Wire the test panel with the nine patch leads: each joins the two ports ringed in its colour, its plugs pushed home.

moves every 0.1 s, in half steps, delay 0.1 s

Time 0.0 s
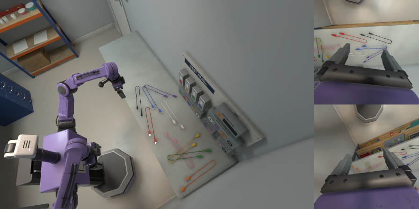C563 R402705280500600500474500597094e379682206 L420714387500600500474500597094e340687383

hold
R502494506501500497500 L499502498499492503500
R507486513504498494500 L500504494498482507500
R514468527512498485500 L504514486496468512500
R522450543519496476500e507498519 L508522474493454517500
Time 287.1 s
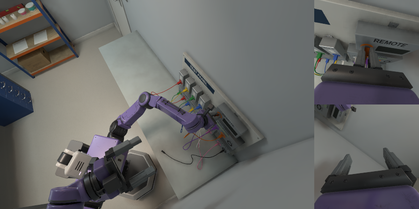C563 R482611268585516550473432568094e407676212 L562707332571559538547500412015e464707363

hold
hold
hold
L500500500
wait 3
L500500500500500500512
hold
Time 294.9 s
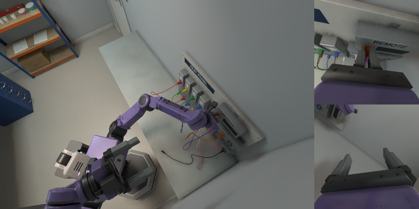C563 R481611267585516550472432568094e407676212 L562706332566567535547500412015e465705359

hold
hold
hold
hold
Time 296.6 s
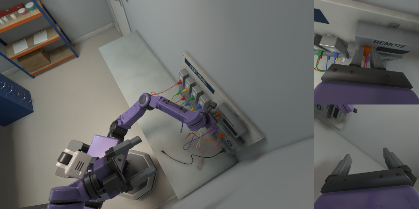C563 R482611268585516550473432568094e407676212 L562706332567565535547500412027e464705360

L488504496505500490500
L487504492509500484500
L485504495513500476500
L487502492517500471500
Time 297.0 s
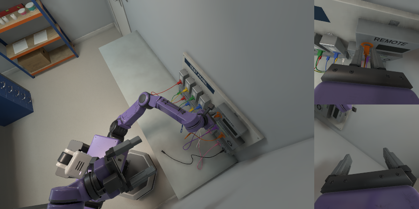C563 R482611268585516550473432568094e407676212 L560707332570561537547500412027e463706362

L487502494518498466500
L487502492519498464500
L489504493520498461500
L492504494520500461500
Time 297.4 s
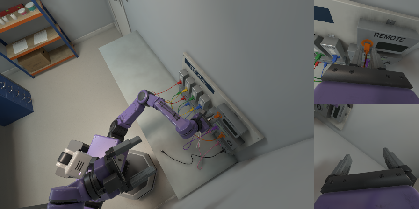C563 R482611268585516550473432568094e407676212 L558707330580543543548500412027e461708368

L494504496519500464500
L497502499518500466500
L500502500517500471500
L503502501515498476500
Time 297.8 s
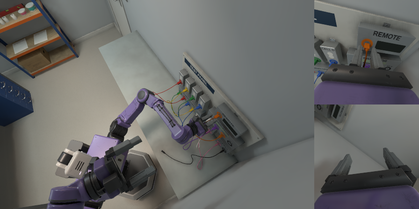C563 R482611268585516550473432568094e407676212 L557708330586519547548499412027e460710371

L503502501510498481500
L502502499506500487500
hold
L500500500501500497500
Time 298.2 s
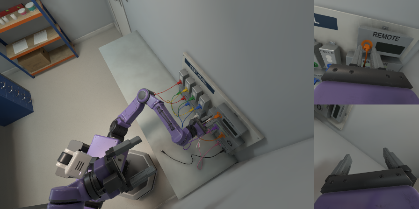C563 R482611268585516550473432568094e407676212 L557708330588505548548500412027e460711372

hold
hold
hold
L503500501500500500473
L503502501
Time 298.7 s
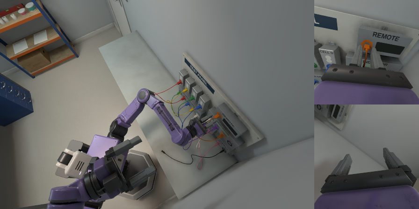C563 R482611268585516550473432568094e407676212 L557708330588503548548500412027e460711372

L503502501501500502500
hold
hold
L503500501500500500500
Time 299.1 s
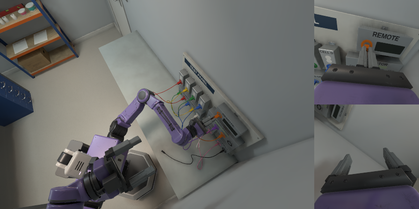C563 R482611268585516550473432568094e407676212 L557708330588504548548500412006e461711372

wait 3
L505500502
L508500504
L510500505
L513502508
L516502509
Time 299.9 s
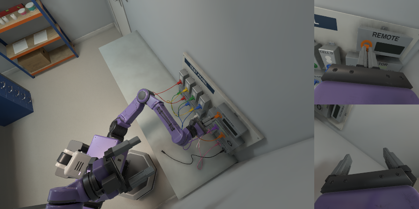C563 R482611267585516550472432568094e407676212 L557708330588504548548500412006e461711372

L519504510
L519504510
L519504512
L521504512
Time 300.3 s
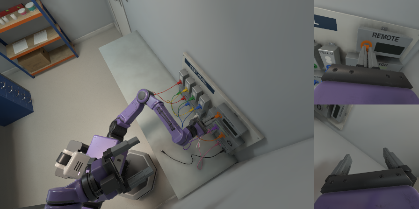C563 R481611267585516550472432568094e407676212 L558708330588504548548500412006e461711372

hold
L521506512
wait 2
L522506514
L525506517
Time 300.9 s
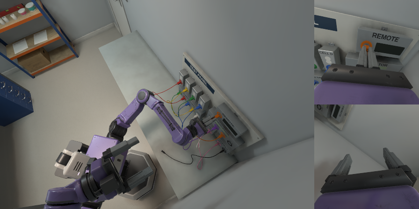C563 R481610267585515550472432568094e407676212 L558708330588503548548500412006e461711371

L527506518
L529506517
L530506519
L533508520
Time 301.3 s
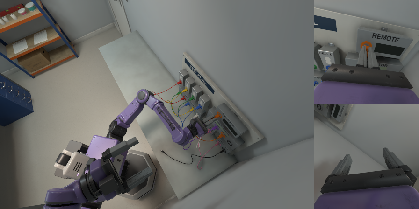C563 R480610267585515550472432568094e407676212 L558708330588504548548500412007e461712372

L534508520
L535508522
L537508521
L538508523
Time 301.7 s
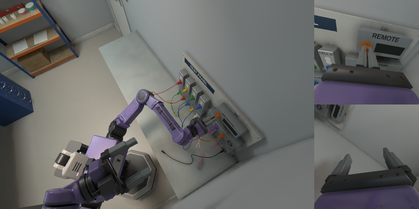C563 R480610267585515550472432568094e407676212 L558708330588504548548500412007e461712371

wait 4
L538510525
L538512525
L538514525
hold
L536516525
hold
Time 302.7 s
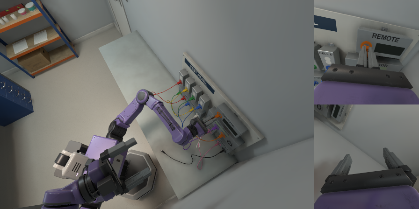C563 R479610266585515550472432568094e407676212 L558708330588503548548500412007e461712372

hold
hold
L533512522
hold
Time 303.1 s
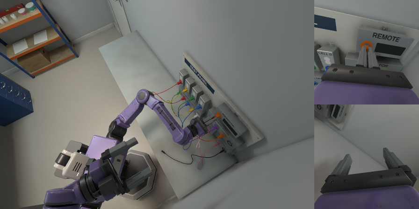C563 R480610267585515550472432568094e407676212 L559708331588503548548500412007e461712372

hold
hold
hold
L525510517
L517508511
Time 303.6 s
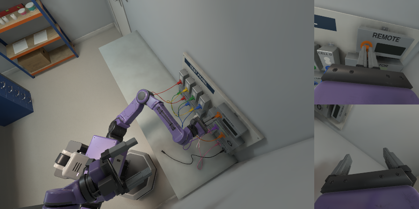C563 R480610267585515550472432568094e407676212 L559708331588503548548500412007e461712372

L506506506
L500504500
L496502499
L494502496
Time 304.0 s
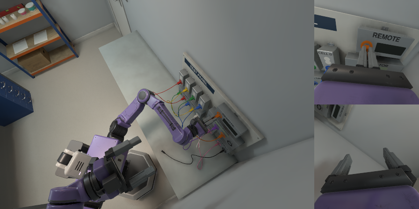C563 R482611268585516550473432568094e407676212 L559708331588503548548500412007e461711372

hold
hold
hold
L497498499500500500500
hold
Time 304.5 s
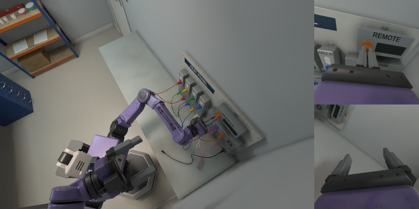C563 R483611268585516550473432568094e407676212 L559708331588503548548500412007e461711372

hold
hold
L498500501
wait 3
L500500500500500500526
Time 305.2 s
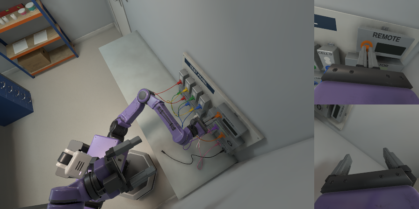C563 R482611268585516550473432568094e407676212 L559708331588503548548500412007e461711372

hold
L500498500
hold
hold
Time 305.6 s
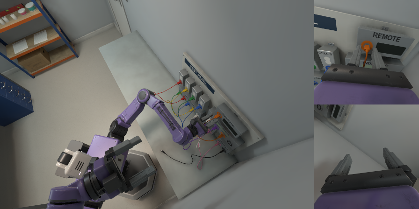C563 R482611268585516550473432568094e407676212 L559709331588503548548500412033e461711372

hold
hold
hold
hold
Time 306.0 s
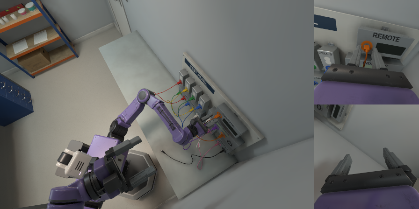C563 R482611268585516550473432568094e407676212 L559708331588503548548500412033e461711372

hold
hold
hold
hold
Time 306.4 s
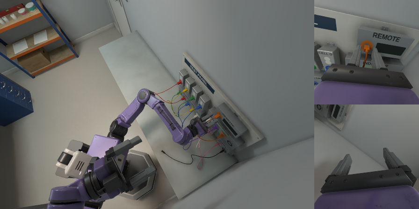C563 R482611268585516550473432568094e407676212 L559708331588503548548500412033e461711372

L476496487
L452490472
L421480456501500502500
L403472447
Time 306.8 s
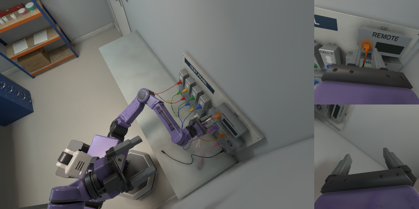C563 R483611268585516550473432568094e407676212 L556708329588503548548500412033e460710372

L385466438
L377466433498498501500
L372478432499490503500
L376498435496480506500
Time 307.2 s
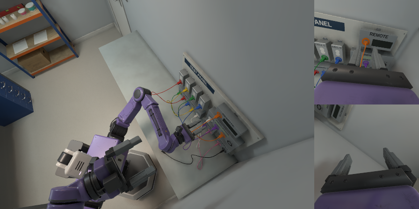C563 R482611268585516550473432568094e407676212 L538703319588503548548500412033e455702370

L393534448490464514500
L414564460483450523517
L433586473473440531500e489446379
L446594479467438533500e495464387
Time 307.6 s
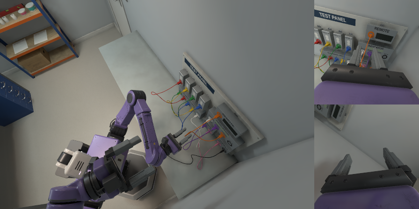C563 R482611268585516550473432568094e407676212 L519706310578511561562500421038e451688355

L452596483461440533500e500480409
L456596484457442530500e510496431
L456598484454444527500e521508450
L459600480454442520500e530518466
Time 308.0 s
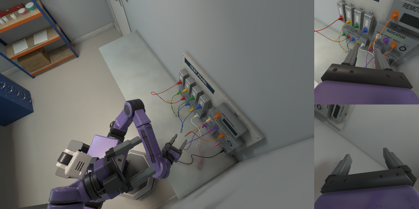C563 R482611268585516550473432568094e407676212 L510722306548539579585500448050e451684338

L459604480457438515500e538528476
L461610480463434511500e545536482
L460614482474432505500e547542477
L460618482488428502500e548546468
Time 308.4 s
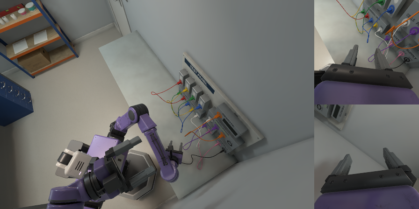C563 R482611268585516550473432568094e407676212 L503740303514562577598500482050e456688333

L461616484503426501500e545550453
L461614486514426504500e541552437
L461612486522428507500e536556426
L464608487525430510500e533562425
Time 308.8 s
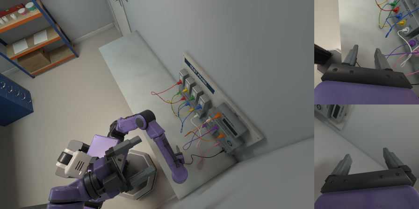C563 R482611268585516550473432568094e407676212 L496760300480564575597501525050e464696325

L466604488523434511500e534570439
L469598490517438511500e540576469
L471590491509444507500e542574504
L476578493503452503500
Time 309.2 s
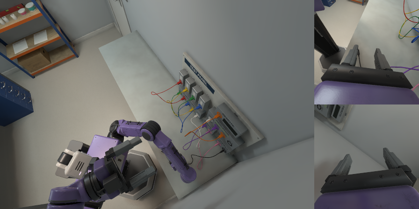C563 R482611268585516550473432568094e407676212 L490779298447551568579500561050e470708314

L482560498500464500500
L487544498499474498500
L491524499499484498500
hold
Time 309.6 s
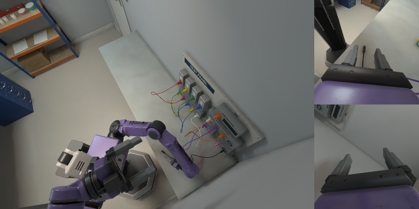C563 R482611268585516550473432568094e407676213 L487790297432549554562500578050e476718319

hold
L500500500
hold
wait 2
L488510508497502499475
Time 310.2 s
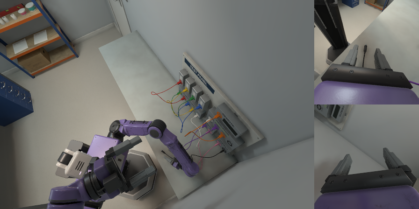C563 R482611268585516550473432568094e407676213 L486792297430550552559500580050e477719321

L476520517
L466530525
L467536526500502500500
L470540523500504500500
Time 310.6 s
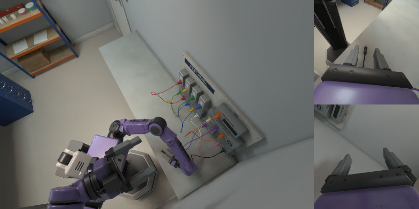C563 R482611268585516550473432568094e407676213 L482795300431551552560500580029e478719325

L474542517
L482538510
L489530506
L495518504
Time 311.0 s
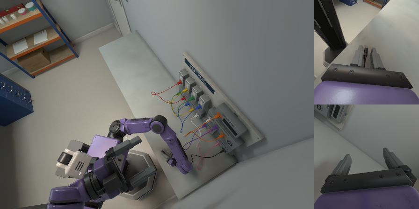C563 R482611268585516550473432568094e407676213 L478802303432550553562500579025e479723329

hold
hold
L500502500500500500475
hold
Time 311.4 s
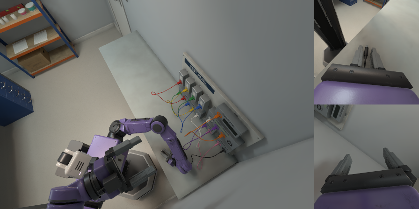C563 R482611268585516550473432568094e407676213 L478803303432550553562500579025e479724329

hold
hold
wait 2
L502478499
L505450496498506501500
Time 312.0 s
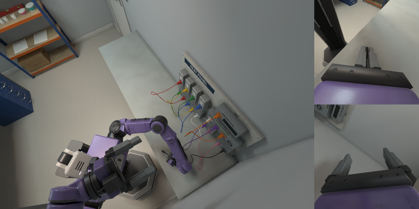C563 R482611268585516550473432568094e407676213 L478803303432550553561500579011e479724329

L518414492497520497500
L531392485494536494500
L547380477487552488500
L557380469480562484500
